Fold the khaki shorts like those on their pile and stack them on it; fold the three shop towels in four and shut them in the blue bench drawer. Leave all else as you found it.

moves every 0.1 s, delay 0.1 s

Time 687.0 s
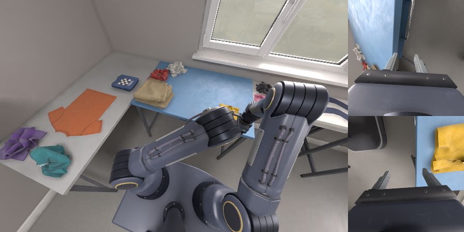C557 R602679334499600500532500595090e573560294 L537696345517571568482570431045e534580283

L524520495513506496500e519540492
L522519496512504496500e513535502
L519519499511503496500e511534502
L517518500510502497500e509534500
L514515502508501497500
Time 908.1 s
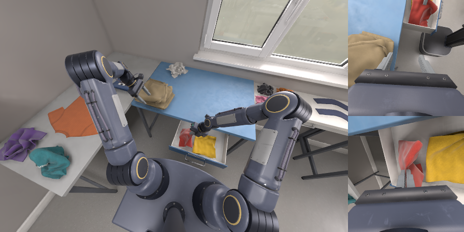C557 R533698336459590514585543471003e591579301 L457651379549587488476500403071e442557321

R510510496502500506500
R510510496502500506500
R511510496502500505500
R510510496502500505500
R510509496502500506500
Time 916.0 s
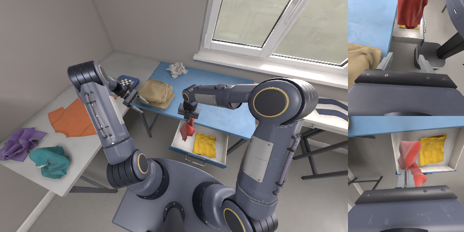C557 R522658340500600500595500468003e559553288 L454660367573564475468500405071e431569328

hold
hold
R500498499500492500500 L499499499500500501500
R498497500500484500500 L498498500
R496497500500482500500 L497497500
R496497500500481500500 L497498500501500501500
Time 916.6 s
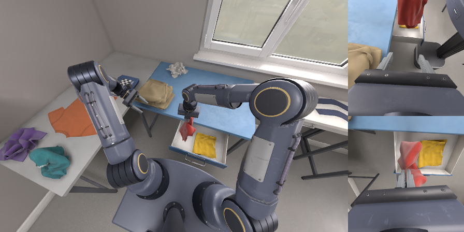C557 R521657340500600500598500482003e560553289 L453660367572565475468500405071e431569328

R496497500501481500500 L497498500
R497497500501482500500 L498498499500500501500
R496498500500482500500 L497498499500500501500
R496498500500482500500 L497498500
R496498500500482500500 L497498500
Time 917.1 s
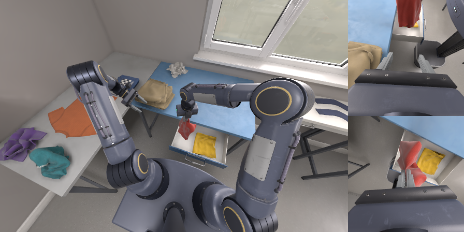C557 R519656341500600500598500520003e562555291 L451659368571566476468500405071e431568327

R496497499500482500500 L497498500500500501500
R496497500500482500500 L498498500
R496497500500482500500e505506506 L498497500501500501500
R496498500500482500500 L497498500
R496498500500483500500 L497498500
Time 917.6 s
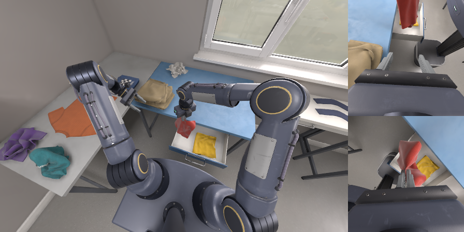C557 R516655341500600500587500548003e563557292 L449659369570567476468500405071e431568327

R496498500500483500500 L498498500500500501500
R496498500500483500500 L498498499
R496498500500483500500 L498498499501500501500
R495498501501483500500 L497498500
R495498501501483501500 L497498500500500501500
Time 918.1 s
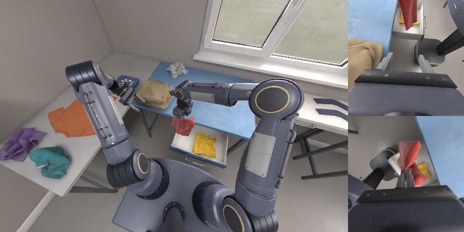C557 R513654343500600500566500576003e564559295 L447658369569568477468500405071e430568327

R496499500500484501500 L498499500
R497499500500484500500 L498498500
R496499500500484500500 L498498500501500501500
R495499500500484500500 L497498500
R495499500500484500500 L498498500
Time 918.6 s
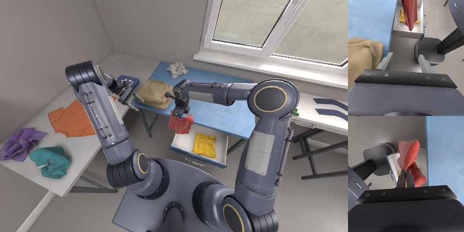C557 R511654343500600500540500592003e564562297 L446658370568569477468500405071e430568327

R495499501500484500500 L498499500500500501500
R496499501500484500500 L498499499
R495499501501483500500 L498498499
R495499500501483500500 L497498500
R495500500500482499500 L497499500501500501500
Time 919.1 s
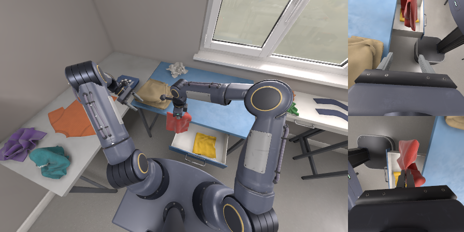C557 R508654344500600500510500599003e564564299 L444658370568570477468500405071e430568327

R494500501500482499500 L497499500
R494499501500482500500 L498498500
R494499501500482500500 L498498500
R494500501500481499500 L497498500500500501500
R494500501501481499500 L497499500
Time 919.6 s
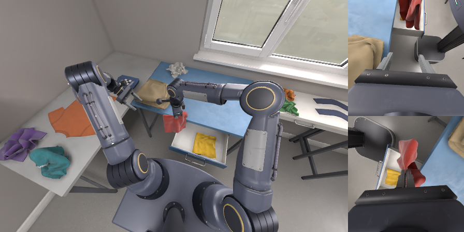C557 R504654345502600500476501597003e562567302 L442657371567571477468500405071e430568327

R494499501501482500500 L497499499
R494499501500482500500 L498498499
R494500501500482499500e497510507 L497498500
R493500501501482499500 L497498500501500501500
R494500501501482499500 L497499500
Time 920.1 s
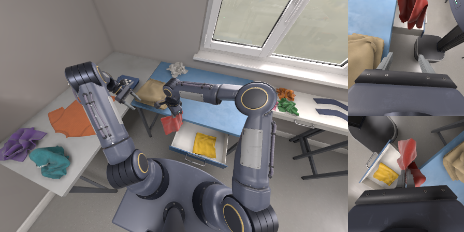C557 R501655347503600501448501585003e561570304 L441657371567571477468500405071e429569327

R494499501501483500500 L498498500
R494500501501484500500 L498499500500500501500
R494500501501484499500 L498499499
R494500501501485499500 L498499499
R494500501501485500500 L497498500
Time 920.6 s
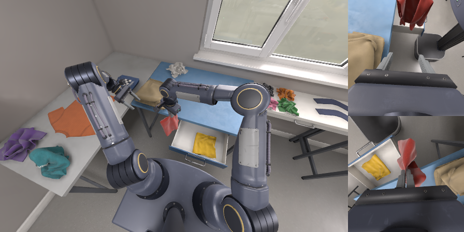C557 R498655348503600503424500565003e559572305 L439657372565572478468500405071e429569327

R495500500501486500500 L497498500
R496501500501488500500 L498499500500500501500
R496501500501489500500 L498499499
R496500501501489500500 L498499500501500501500
R496500501501491500500
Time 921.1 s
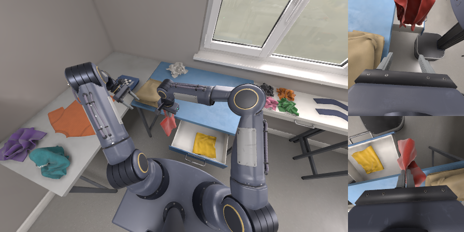C557 R495656349503600506410500543003e557574307 L437657373565573478468500405071e429569327

R497500500500492500500 L499498499
R497501500500493500500 L498498499500500501500
R498501500501495500500 L498499500
R498501499501497500500 L499499500
R499501499500497500500 L499499499501500501500
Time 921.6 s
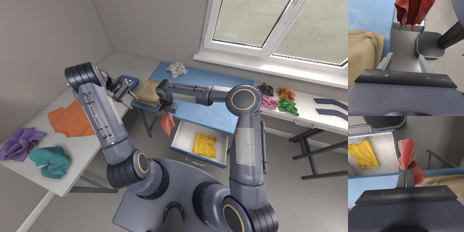C557 R493656349502600507406500533003e556575307 L436657373564574478468500405071e429570327

R499505499 L499499499
R500510499 L499499499500500501500
R500516499 L499499499500500501500
R500522499 L499499500
R499527499 L499499500501500501500
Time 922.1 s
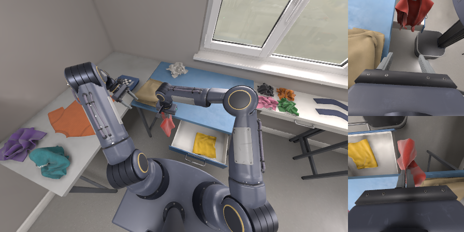C557 R492663350502600506405500532003e555579309 L435657373563575479468500405071e429569327

R500530499e496518509 L499499499501500502500
R500532499e496519509
R500529499e496517507 L500498499500500501500
R500518499 L500499499500500501500
hold
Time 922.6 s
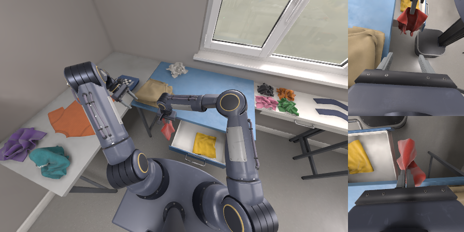C557 R492678350502600506405500532003e553587313 L435656373561577479468500405071e429568327

hold
hold
hold
hold
hold
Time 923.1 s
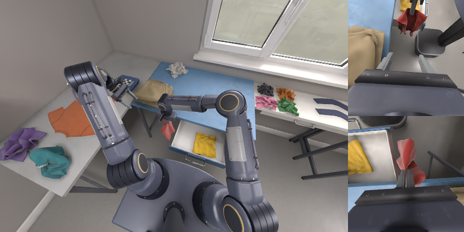C557 R492679350502600506405500532003e553587313 L435656373561577479468500405071e429568327

hold
hold
hold
hold
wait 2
R508499496501500501500 L504499497500500500497
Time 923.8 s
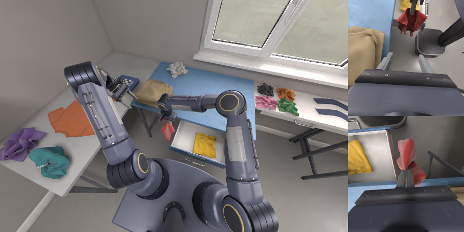C557 R492679350502600506405500532003e553587313 L435656373561577479468500405071e429568327

R515499494501500502500 L507499496500500500495
R518499493501500503500 L509498496
R517500493501500503500 L508499497501500501500
R517500493501500503500 L508499496
R517500493501499504500 L508499496501500501500
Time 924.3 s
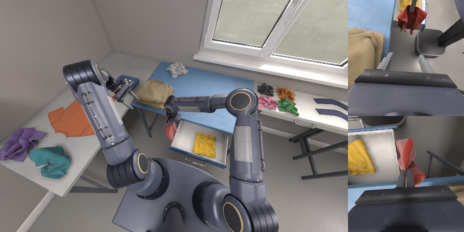C557 R500679347497600508405495532003e563583311 L439656372560577480468500405071e431566325

R517500494501499504500 L508499496
R516501494501500504500 L508499496500500501494
R515501494502500504500 L508499496500500502500
R516500494502500504500 L509499496
R516500494501499504500 L509499496501500502500
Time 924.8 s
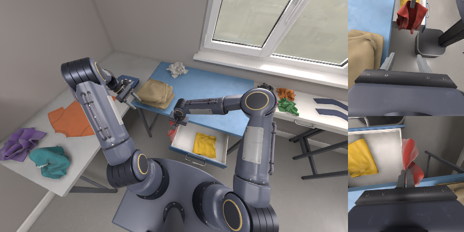C557 R508679344491599511406488531003e572581309 L442656371559579480468500405060e432564324

R515502494501499505500 L508499496501500502495
R514502494502500506500 L508500495501500502500
R514503494502500506500 L508500495501500502500
R514504494502500506500e523503494 L508500494501500502500e508495499
R514504494502499506500e523505493 L508501494501500502495e508495499
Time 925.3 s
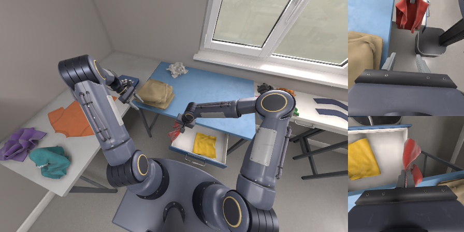C557 R516681342480597514408477530003e585580304 L447657369556581481468500405055e435560322

R514504494502499506500e521504493 L509501494501500503500e506495497
R514505495502499506500e520504492 L508501494501500503500
R514507495503500506500e520506493 L508500495501500502500
R513508494503500506500 L509500495501500502495
R512509494502500507500 L509500495501500502500
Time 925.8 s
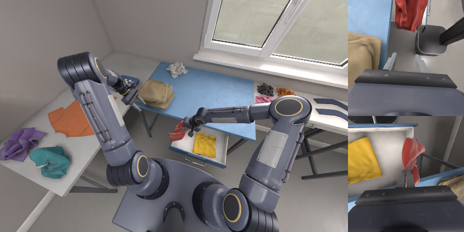C557 R522685339471594517410467528003e594582301 L450658367552583482468500405045e437558320

R513510495502499507500 L508500494500500502500
R513512495503499507500 L508500494501500503500
R512513495503500507500 L508501494501500503495
R511512495502500507500 L508501495501500502500
R511512495502499507500 L508501496501500502500
